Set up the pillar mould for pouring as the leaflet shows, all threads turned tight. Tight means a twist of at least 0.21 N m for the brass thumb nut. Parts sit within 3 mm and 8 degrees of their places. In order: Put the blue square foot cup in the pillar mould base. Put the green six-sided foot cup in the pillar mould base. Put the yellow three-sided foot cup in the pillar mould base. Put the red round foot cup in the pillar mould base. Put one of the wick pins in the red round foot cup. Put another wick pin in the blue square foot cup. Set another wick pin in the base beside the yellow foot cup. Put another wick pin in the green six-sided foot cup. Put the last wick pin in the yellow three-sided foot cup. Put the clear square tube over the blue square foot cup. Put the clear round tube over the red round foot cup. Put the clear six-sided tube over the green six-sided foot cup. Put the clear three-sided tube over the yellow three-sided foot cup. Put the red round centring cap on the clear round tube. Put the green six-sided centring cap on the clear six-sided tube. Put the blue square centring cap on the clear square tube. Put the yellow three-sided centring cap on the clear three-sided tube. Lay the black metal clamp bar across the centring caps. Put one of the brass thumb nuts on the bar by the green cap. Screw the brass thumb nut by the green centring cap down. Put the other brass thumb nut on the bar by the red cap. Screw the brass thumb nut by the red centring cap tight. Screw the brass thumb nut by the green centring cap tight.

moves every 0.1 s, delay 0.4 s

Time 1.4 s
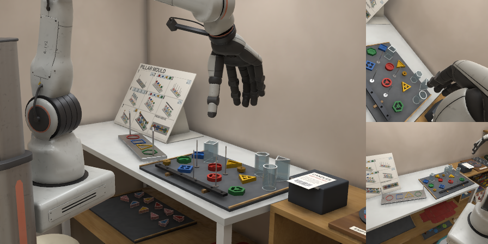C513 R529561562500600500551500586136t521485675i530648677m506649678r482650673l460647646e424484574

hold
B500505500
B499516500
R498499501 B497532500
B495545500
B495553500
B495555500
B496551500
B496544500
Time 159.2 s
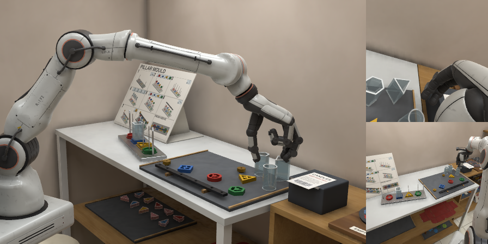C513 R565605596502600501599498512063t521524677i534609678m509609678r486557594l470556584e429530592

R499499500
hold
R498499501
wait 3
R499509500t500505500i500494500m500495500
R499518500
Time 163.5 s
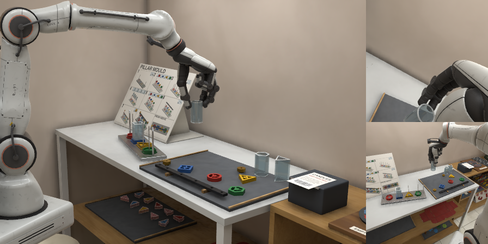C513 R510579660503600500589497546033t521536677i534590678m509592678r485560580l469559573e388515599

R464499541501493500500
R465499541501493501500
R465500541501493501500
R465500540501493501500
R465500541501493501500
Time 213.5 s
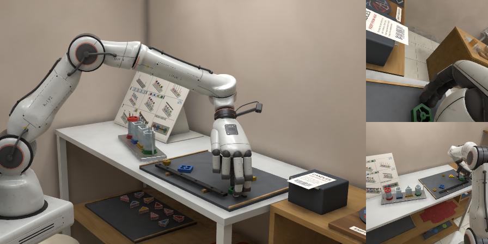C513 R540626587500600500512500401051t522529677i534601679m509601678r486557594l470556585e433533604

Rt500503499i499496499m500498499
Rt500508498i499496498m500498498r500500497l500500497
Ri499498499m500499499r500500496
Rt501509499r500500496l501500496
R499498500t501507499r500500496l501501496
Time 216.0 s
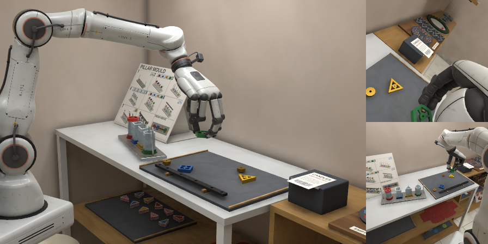C513 R516592620500600500569500427040t521533677i534594678m509595678r486559583l469558575e396516602

R475500533501482500500
R474499533501482501500
R475499533501481501500
R475499534501481501500
R475499533501482500500
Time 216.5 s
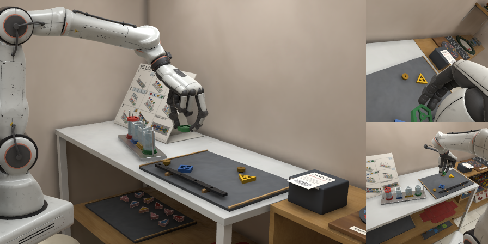C513 R502592638500600499590500456040t521533677i534594678m509595678r486559583l469558575e383515598

R475499533501481500500t502507499m499497499r500501499
R476500533501481501500
R476500533502482501500
R476501532502482501500
R477502530501483501500
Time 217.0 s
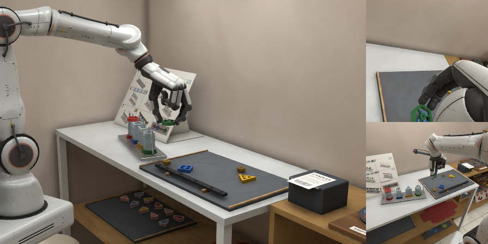C513 R488592657500600498599500490040t521533677i534594678m509595678r486559583l469558575e376514593

R479506530501484501500
R481511526501486501500
R488515517501490501500
R494517509502495501500
R499511503
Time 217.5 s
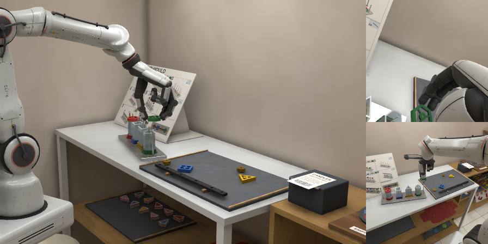C513 R476593674500600498597500524040t522533677i534594678m509594678r486559582l469558575e373515589

R500503500501500500500
hold
R500499499
hold
Rt500507499m500498500
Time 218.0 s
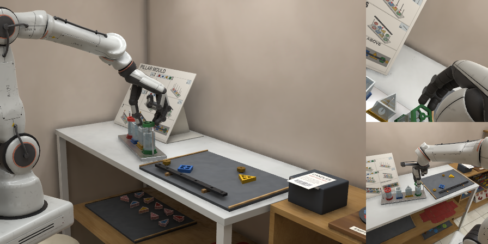C513 R471600681499600499593501536040t522533677i534594678m509594678r486559582l469558575e374515590

R501500499
hold
R501500499
hold
hold
hold
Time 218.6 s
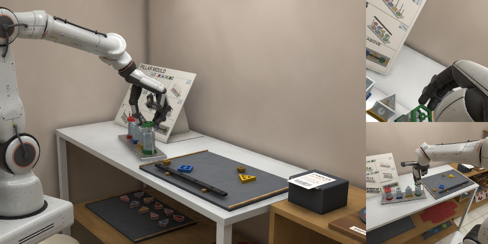C513 R471600681500600499593501536040t522533677i534594678m509594678r486559582l469558575e374515590

R501501501499500500500
R502503502
R501505501499500500500
R500507499
R501508498502500502500
R503507498503500504500
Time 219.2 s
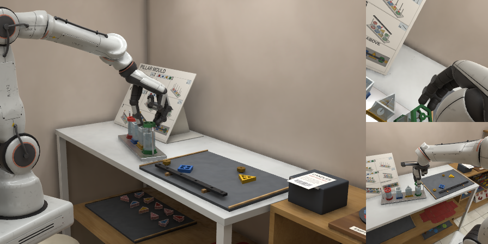C513 R472601681500600499593501536040t522533677i534594678m509594678r486559582l469558575e375515591

R502506498
R500504500501500501500
R499503500
R499501500
R498501501499500498500
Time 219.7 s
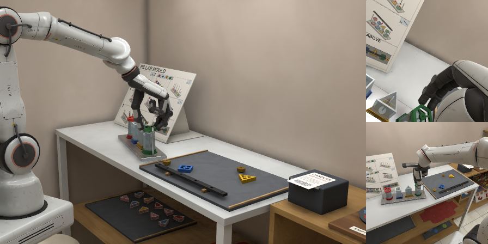C513 R472605681496600500593504536040t522533677i534594678m509594678r486559582l469558575e376514592

R498501501498500497500
R498502501498500497500
R499502500
R500503499499500499500
R500504499
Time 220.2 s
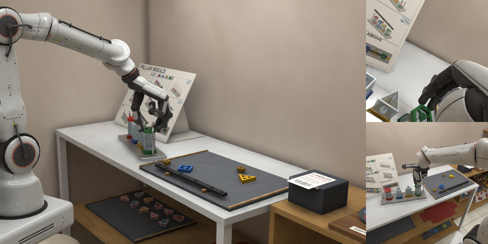C513 R472606682497600500593503536040t522533677i534594678m509594678r486559582l469558575e376514593

hold
hold
R500499499t500505499i499497499
R500498499t500502500i500499500m500499500
R500498500t500499500i500501500m500501500
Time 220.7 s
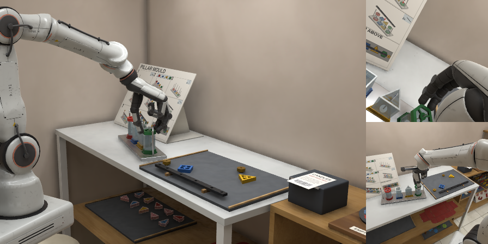C513 R472607681500600498593501536040t521533677i534594678m509595678r486559582l469558575e377514593

R500497500t500499500i500501500m500502500
R500496500t500498500i500502500m500502500
R500494499t500498500i500503500m500503500
R500486499t500495500i500507500m500507500r500499502l500499501
R502479496500502500500t500490500i500513500m500512500r500498506l501498504
R511478484500507500500i500512500m500512500r500499506l501498504
R520482471500511500500t500496500r500499506l501498504
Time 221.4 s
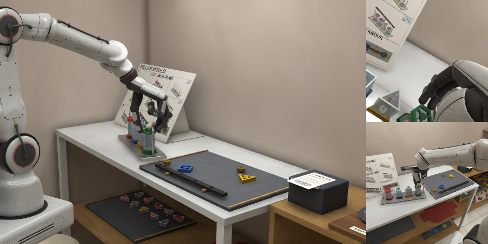C513 R472606681500600498593501536044t521531677i534595678m509596678r486559582l469558575e376514592

R526488463500514500500r500500506l501498504
R528493460500515500500r500500503l501499503
R528497460500515500500r500500503l501500503
R528499460500515499500l500501502
R527502459499515499500
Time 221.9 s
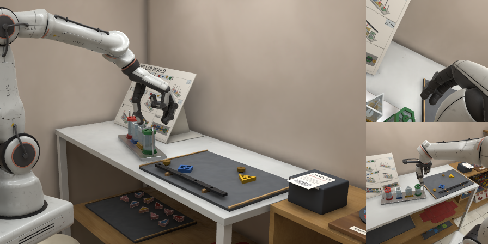C513 R476597675500600498596501527067t521521677i534610678m509610678r486557589l469556580e374515590

R526506461499515500500
R525511465499514500500
R523517468499513499500
R518522473499510499500
R514527479499508499500
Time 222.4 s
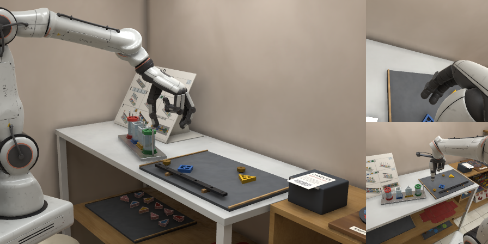C513 R491596653499600500600501499067t521522677i534610678m509611678r486557593l470555584e374515592

R509531486499505499500
R505532492499503499500
R502527496
R500520498500501499500
R500510499
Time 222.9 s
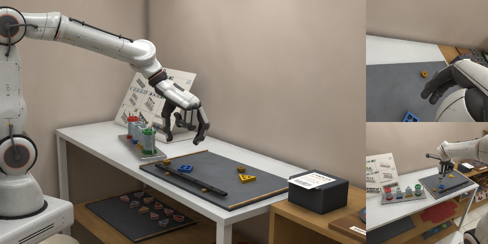C513 R502605637498600500598502478067t521522677i534610678m509611678r486557594l470555584e380514596

R500503500
hold
hold
R499499500
hold
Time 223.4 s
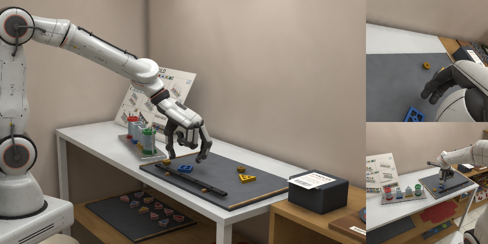C513 R504618635499600500597501475067t521522677i534610678m509611678r486557594l470555584e384515598

R499499500
R499499500
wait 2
R499510500t500503500i500497500m500496500
R499520500t500505500i500494500m500494500
R499522500t500505500
R500515500t500505500i500494500m500494500
R500508500t500504500i500494500m500494500
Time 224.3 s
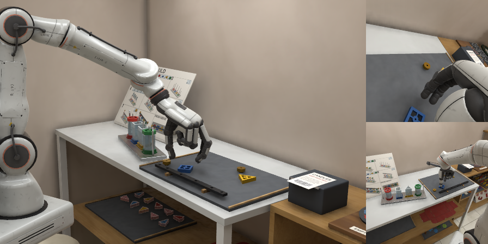C513 R504618635500600500597500475067t521522677i534610678m509611678r486557594l470555584e384515598

Rt500504500i500494500m500494500
Rt500504500i500494500m500494500
Rt500505500i500494500m500494500
Rt500505500i500494500m500494500
Rt500505500i500493500m500494500
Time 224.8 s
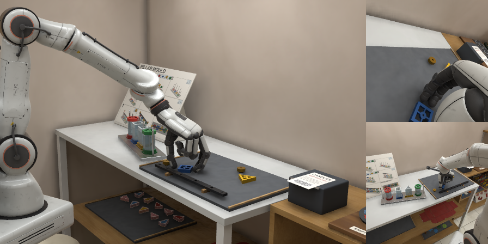C513 R504626635500600500597500475052t521528677i534602678m509602678r486557594l470555584e388515599

Rt500501500i499493500m500499500
Rt500504499i499497499m500498499
Rt501508498i499497498m500497498r500501497l501501497
R499500500r500500496l501501496
R499498499t501508499i500496499m500496499r500500496
